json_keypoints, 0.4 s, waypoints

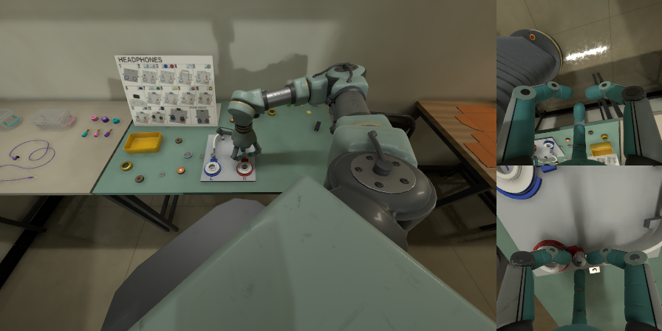R 409 -317 39, 0 -1 -100, 13 -99 1, 26, tips 0 -21 133, 18 10 132, -18 11 133. L 314 369 199, 0 0 -100, 43 91 0, 22, tips 0 19 133, 17 -10 132, -17 -9 133. Base. Head -41 55. Camera 78 -47 584, 42 -37 -82, -66 -75 0
{"right": {"points": [409.2, -316.6, 159.2, 406.5, -294.8, 39.0, 412.3, -340.1, 39.4], "thumb": [0.0, -21.3, 132.6], "index": [18.1, 10.0, 132.3], "middle": [-17.6, 10.8, 132.6]}, "left": {"points": [314.4, 369.4, 319.4, 323.2, 388.5, 199.4, 305.3, 350.2, 199.4], "thumb": [0.0, 19.1, 132.6], "index": [16.7, -9.5, 132.4], "middle": [-16.7, -9.3, 132.9]}, "base": [0.0, 0.0, 0.000], "head": [-0.718, 0.967]}

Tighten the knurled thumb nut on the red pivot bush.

{"right": {"points": [409.5, -317.2, 157.8, 402.4, -296.0, 37.8, 416.0, -339.6, 37.9], "thumb": [0.0, -20.4, 132.6], "index": [18.0, 9.8, 132.2], "middle": [-16.9, 11.0, 132.5]}, "left": {"points": [313.8, 369.6, 319.5, 323.2, 388.4, 199.5, 304.8, 350.3, 199.5], "thumb": [0.0, 18.1, 132.7], "index": [16.8, -9.6, 132.4], "middle": [-16.4, -9.1, 132.8]}, "base": [0.1, 0.4, -0.001], "head": [-0.716, 0.967]}
